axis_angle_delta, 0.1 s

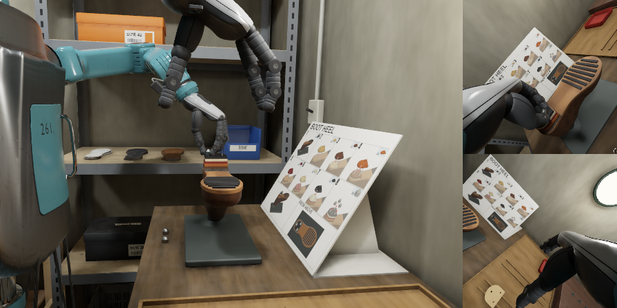R 387 -310 318, 0 0 -100, 100 0 0, 96, tips 15 -12 123, 21 106 124, 4 106 125. L 450 103 200, -1 0 -100, -94 34 0, 7, tips 15 -35 125, 24 -58 125, 6 -57 125. Base. Camera 308 -702 314, 24 96 -15, 97 -24 2

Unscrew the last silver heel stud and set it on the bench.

right position: 0.1 0.0 0.0; rotation: 0.96 0.17 0.23 0.1
left position: 0.3 0.0 -0.1; rotation: 0.02 -0.01 1.00 27.6; gripper: 0.0; thumb: 0.3 -1.1 -0.3; index: -0.1 0.4 -0.2; middle: 0.0 0.4 -0.1
